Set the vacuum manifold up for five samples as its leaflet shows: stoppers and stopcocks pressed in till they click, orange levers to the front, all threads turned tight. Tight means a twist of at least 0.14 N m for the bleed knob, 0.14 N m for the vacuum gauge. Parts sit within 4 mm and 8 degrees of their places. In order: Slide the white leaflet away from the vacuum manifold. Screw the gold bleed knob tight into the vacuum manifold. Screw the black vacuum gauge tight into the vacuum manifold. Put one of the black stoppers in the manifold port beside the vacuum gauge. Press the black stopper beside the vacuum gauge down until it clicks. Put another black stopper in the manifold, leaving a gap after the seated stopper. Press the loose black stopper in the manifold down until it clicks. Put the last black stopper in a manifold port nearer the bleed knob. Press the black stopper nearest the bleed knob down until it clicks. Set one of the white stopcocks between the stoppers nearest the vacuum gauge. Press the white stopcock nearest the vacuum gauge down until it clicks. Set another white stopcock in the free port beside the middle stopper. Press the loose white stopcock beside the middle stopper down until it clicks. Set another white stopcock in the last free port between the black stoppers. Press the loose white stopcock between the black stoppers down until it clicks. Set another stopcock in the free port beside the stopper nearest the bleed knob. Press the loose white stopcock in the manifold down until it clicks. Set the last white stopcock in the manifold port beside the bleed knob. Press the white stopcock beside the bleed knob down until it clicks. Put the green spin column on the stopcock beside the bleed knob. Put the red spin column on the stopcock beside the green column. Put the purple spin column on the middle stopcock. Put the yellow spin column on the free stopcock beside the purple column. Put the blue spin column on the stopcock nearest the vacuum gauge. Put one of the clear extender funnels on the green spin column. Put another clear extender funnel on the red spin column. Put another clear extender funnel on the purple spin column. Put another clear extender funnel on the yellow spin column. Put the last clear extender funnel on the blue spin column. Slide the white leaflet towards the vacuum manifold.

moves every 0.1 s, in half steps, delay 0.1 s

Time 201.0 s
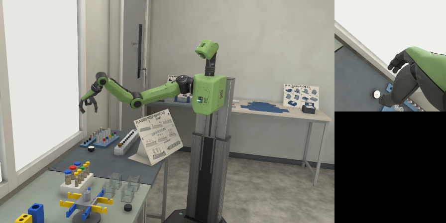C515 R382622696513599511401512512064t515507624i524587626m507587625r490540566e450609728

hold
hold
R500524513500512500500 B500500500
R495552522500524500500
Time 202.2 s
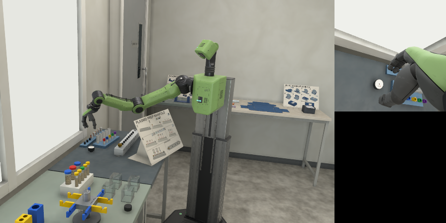C515 R380656711516599501422512562064t515507624i524587626m507587625r490540566e452620736

R495590540499532502500
R494594542499530502500
R494592542499522502500
R494582537499512502500
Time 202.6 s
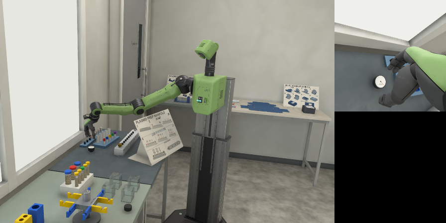C515 R378676719515599497437512577064t515507624i524587626m507587625r490540566e453622736

R496566529
R498548521
R499526511
hold
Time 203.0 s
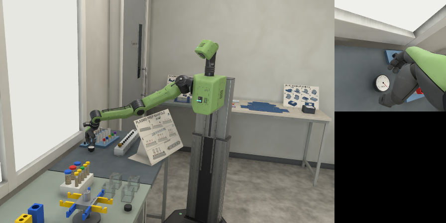C515 R378687724514599496439512578064t515507624i524587626m507587625r490540566e454623736

hold
hold
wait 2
R499518497500488500500t500510500i500492500m500492500
R498534495500478500500t500514500i500489500m500488500
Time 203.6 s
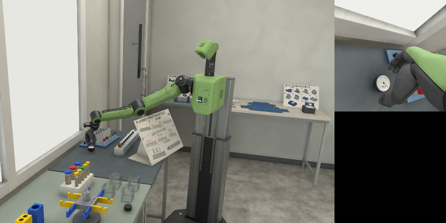C515 R377688724514599497436512576061t515509624i524585626m507585626r490540566e454623736

R500538496500480500500i500489500m500488500
R499526497500486500500t500502500i500499500m500499500
R500514500t500507499i500497499m500497499r500500499
Rt501513498i500494499m499494498r500500497
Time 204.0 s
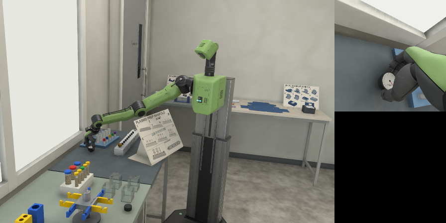C515 R377694724515599499428512569043t515519624i524577626m507576626r490540566e455625736

Rt501517497i499491499m499491498
Rr500500497
Rt501516497i499491499m500491498r500500497
hold
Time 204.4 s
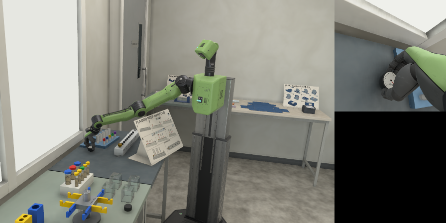C515 R377694724515599499428512568037t515522624i523575625m506574625r490540562e455625736

Rr500500497
R500498500r500501497
R500488500500506500500
R499474497500510500500
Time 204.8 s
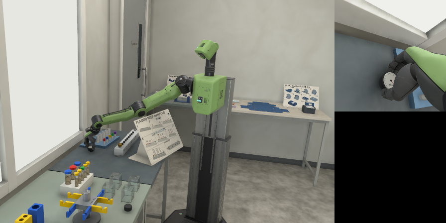C515 R377694724515599499428512569037t515522624i524574625m506574625r490541559e455625736

R500456487500508500500t501514497i499493499m500493498r500501498
R505442473t501513497
R507424461500496500500
R509412453500490500500r500501499
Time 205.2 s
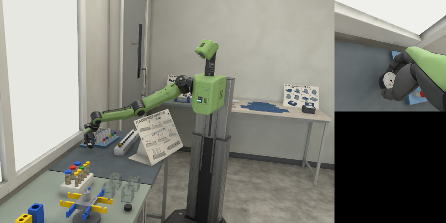C515 R378684720515599498432512572037t515522624i523574626m506574625r490542557e454624736

R508406450500482500500
R508406450500474500500t501514497
R509412453500470500500r500501500
R509424457500472500500
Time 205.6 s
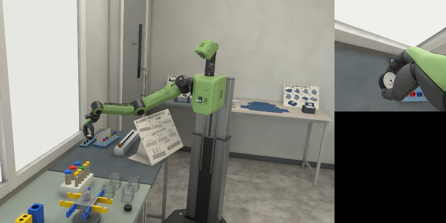C515 R379664709514599500421511561037t515522624i523574626m506574625r490543556e454622735

R505454473501482498500
R501484489
hold
hold
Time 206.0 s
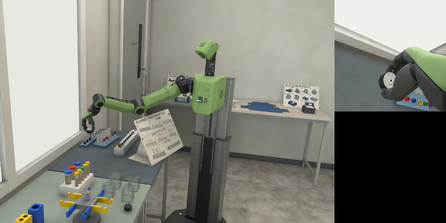C515 R380656705515599502415512552037t515522624i523574626m506574625r490543556e453621734

hold
R501498498500500500500
B500500497
B499500488
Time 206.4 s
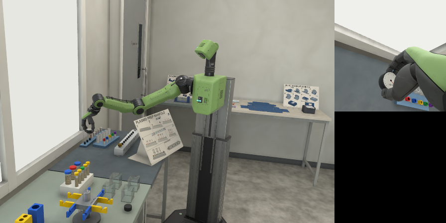C515 R380656705515599502415512552037t515522624i523574626m506574625r490543556e453621734

B498500474
R499500506 B498500459
B498500447
B497500438
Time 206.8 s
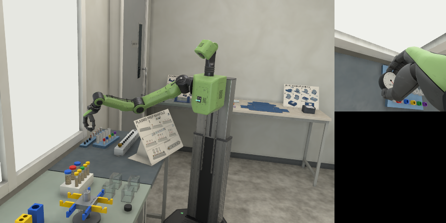C515 R377656727515599500422512561037t515522624i523574626m506574625r490543556e453621748

R500498500 B496500431
B496500426
R501498502 B496500424
R502500502500502500500 B496500424
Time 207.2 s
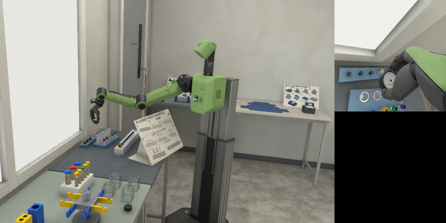C515 R379656771515599497436512576037t515522624i523574626m506574625r490543556e458621775

B496500428
R500498498 B496500433
B497500443
B497500453
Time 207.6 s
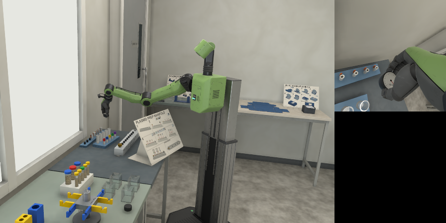C515 R389656811514599494454512588037t515522624i523574626m506574625r490543556e467620799

R500500496 B498500465
B499500478
R501500494 B499500490
R499500494502498500500 B492500487
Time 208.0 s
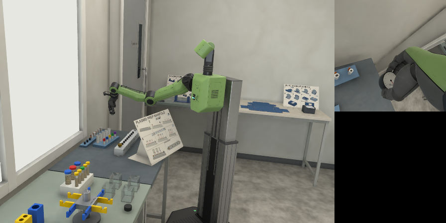C515 R395656825513599493460512591037t515522624i523574626m506574625r490543556e471620807

B480500472
R507496507 B468501453
R512492512500502502500 B461502441
B460502439
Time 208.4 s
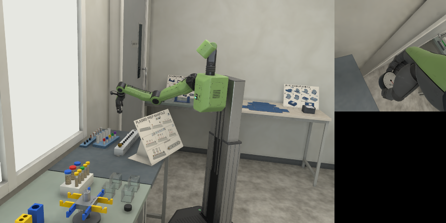C515 R416656851513599492471511595037t515522624i523574626m506574625r490543556e491621824

B465502448
B474501462
B486501481
R493502494
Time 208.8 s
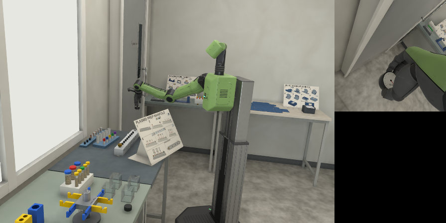C515 R441656874511599490483511598037t515522624i523574626m506574625r490543556e511621838

R494502496499500498500
hold
hold
R504498500
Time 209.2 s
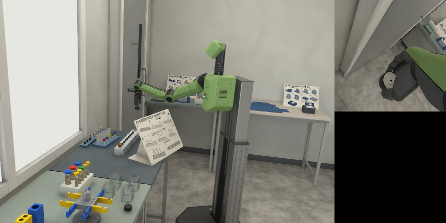C515 R439656873511599490482512598037t515522624i523574626m506574625r490543556e510621838

hold
hold
hold
hold
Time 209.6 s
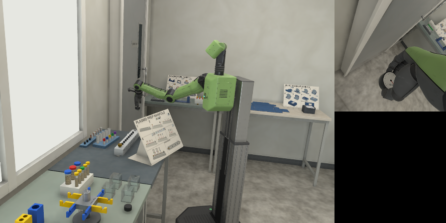C515 R439656873511599490482512598037t515522624i523574626m506574625r490543556e510621838

R503506473500498500500
R504516447500494500500
R504524421500488500500
R505528411500480500500
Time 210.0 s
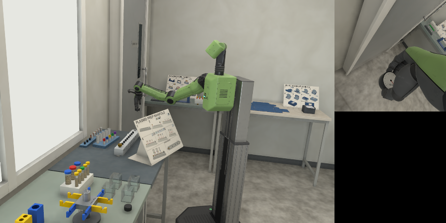C515 R440659863512599491478512597037t515522624i523574626m506574625r490543556e512626835

R506528408500472500500
R506526414500468500500
R503524422500466500500
R500522427497466499500
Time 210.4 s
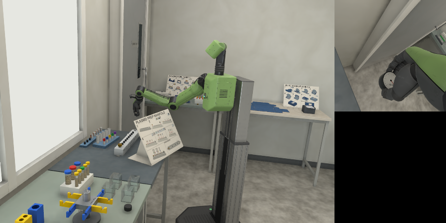C515 R441665845513599494456511589037t515522624i523574626m506574625r490543556e517636830

R500520432499466498500
R501520435500466500500t500514497
R502518437500466500500
R503518439500466500500
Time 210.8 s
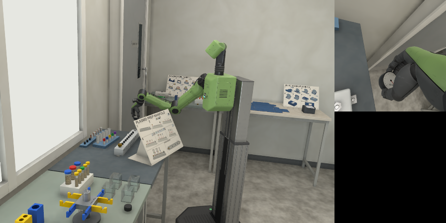C515 R442669831515599497435512575037t514522624i523574626m506574625r490543556e520642825

R502518437500466500500
R502518437500466500500
R502518437500466500500
R503518439500468500500
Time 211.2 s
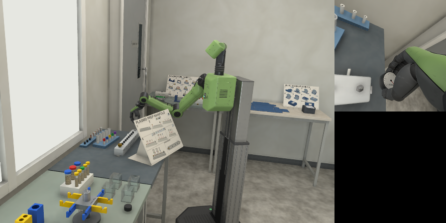C515 R442673819515599501418512556037t514522624i523574626m506574625r490543556e524647819

R503516445500472500500
R503514456500476500500
R501508474
R500502489
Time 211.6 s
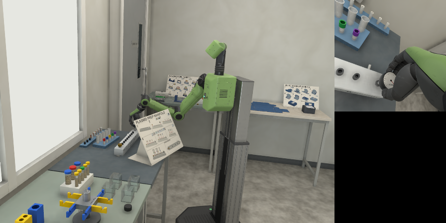C515 R443676810515599503410512542037t514522624i523574626m506574625r490543556e526650815

R500500496500500500500
hold
R499500498500500500500t501513497i499493498
R501504497500498500500
R500510496
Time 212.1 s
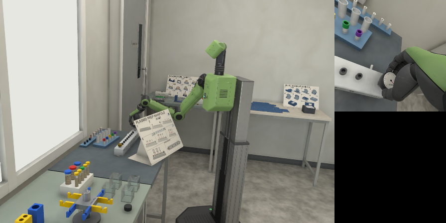C515 R443676809515599503410512541037t514522624i523574625m506574625r490543556e526651814

R500514496500496500500t502516497i499492499
R501516497500500500500
R501512502494512502500
R503508503491524504500i499491498m501492498
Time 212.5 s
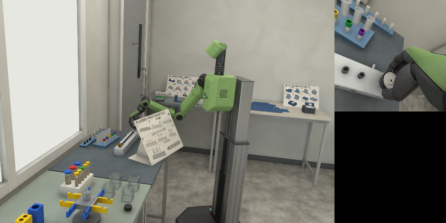C515 R443679809514599503410512541037t515523624i523575625m506575625r490543556e527651814

R503502503488528507500i499490498
R505502502488530507500
R504502500488530507500
R504502500488530509500
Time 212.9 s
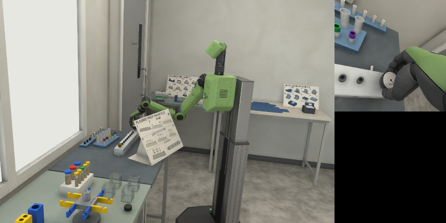C515 R443679809508599492419512558037t514523624i524574625m507575625r490543556e528652815

R505502502486528509500
R505502502487528511500
R506502500488528513500
R506502500488526513500
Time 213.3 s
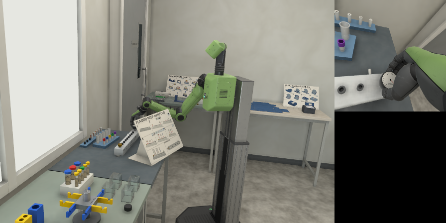C515 R443679809498598482432512572037t515523624i524574625m507575625r490543556e530653817

R504496500492518507500
R504490499
R503488497
hold
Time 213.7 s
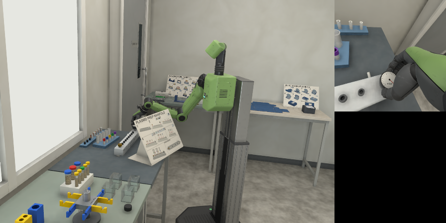C515 R443679810492597478439512578037t515522624i524575625m507575625r490543556e532653818

hold
R503496497t501510498i499493499m499494499
R501500497t500503500i500498500m500498500
R503500497t500499500i500501500m500501500
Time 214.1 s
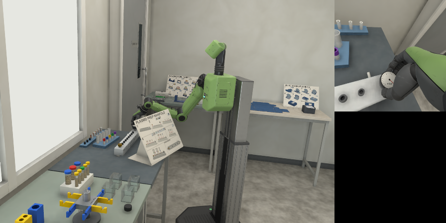C515 R443679810491597478438512578038t515522624i524575626m507575625r490543556e532653818

R497502499500498500500t500498500i500502500m500502500
R471506498503492497500t500497500i500503500m500503500
R445508502504484494500t500496500i500504500m500504500
R441506514506486493500t501491500i500507500m500507500r500498504
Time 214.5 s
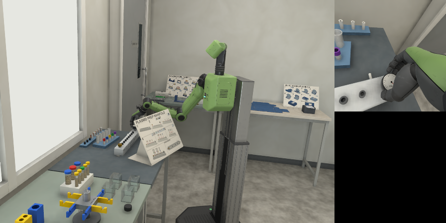C515 R438680809495598479434512574050t515514625i524579626m507579625r490543556e527651815

R452504527508492493500t500494499i500505500m499504500r500497506
R472502538508496493500r500497507
R490500540508498493500r500499505
R506500538508498493500t494504500r500500504
